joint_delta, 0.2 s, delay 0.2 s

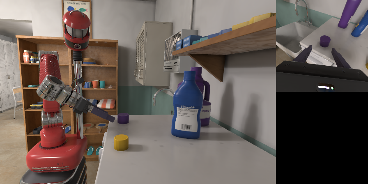R joints -24 8 106 60 78 -110, 364 407 1138, -35 77 -53, 91 41 0, 88. Camera 1076 467 1360, -98 11 -14, 11 99 3

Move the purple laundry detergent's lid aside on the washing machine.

R500560424512575480500
